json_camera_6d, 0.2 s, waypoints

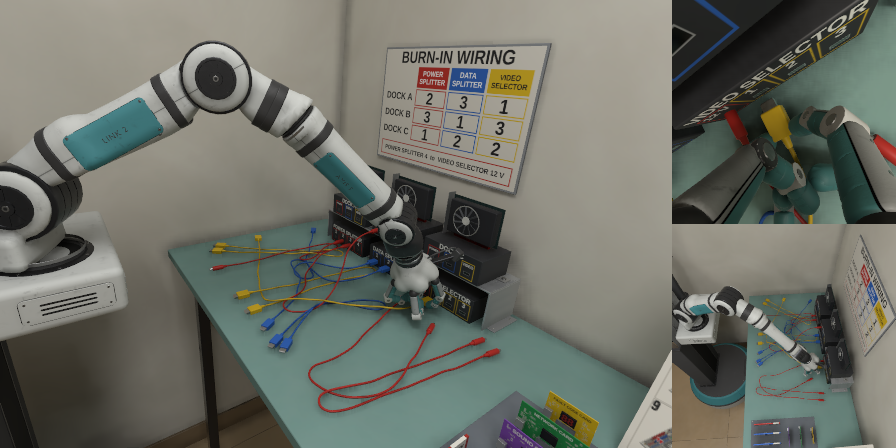R 204 181 900, 33 72 60, -71 61 -34, 38, tips 0 28 100, 16 -1 144, 16 22 108, -16 22 108, -15 -3 144. Base. Camera 1305, 6 -93 -36
{"arm": {"position": [0.204, 0.181, 0.900], "rotation": [0.618, 0.315, -0.720, -0.712, 0.612, -0.343], "gripper": 0.038, "thumb": [0.000, 0.028, 0.100], "index": [0.016, -0.001, 0.144], "middle": [0.016, 0.022, 0.108], "ring": [-0.016, 0.022, 0.108], "little": [-0.015, -0.003, 0.144]}, "base": [0.000, 0.000, 0.000]}

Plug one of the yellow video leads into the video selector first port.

{"arm": {"position": [0.208, 0.180, 0.903], "rotation": [0.627, 0.314, -0.713, -0.706, 0.616, -0.349], "gripper": 0.039, "thumb": [0.000, 0.029, 0.100], "index": [-0.002, -0.001, 0.134], "middle": [0.016, 0.022, 0.108], "ring": [-0.016, 0.022, 0.108], "little": [0.002, -0.001, 0.134]}, "base": [0.000, 0.000, 0.000]}
